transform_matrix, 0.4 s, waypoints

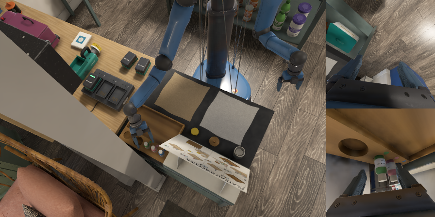R 676 -518 932, 64 21 -74, -31 95 1, 78. L 404 321 916, 26 0 -97, 0 100 0, 94. Base. Camera 1051 -235 2278, -39 -12 -91, 3 99 -14
right matrix: -0.705 -0.311 0.637 0.676 -0.226 0.950 0.215 -0.518 -0.672 0.008 -0.740 0.932; gripper: 0.078
left matrix: -0.966 -0.003 0.259 0.404 -0.003 1.000 0.001 0.321 -0.259 0.001 -0.966 0.916; gripper: 0.094
base: 0.000 0.000 0.000

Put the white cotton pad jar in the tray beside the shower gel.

right matrix: -0.709 -0.285 0.645 0.653 -0.205 0.958 0.198 -0.491 -0.675 0.008 -0.738 0.986
left matrix: -0.966 -0.003 0.260 0.404 -0.003 1.000 0.001 0.321 -0.260 0.000 -0.966 0.916
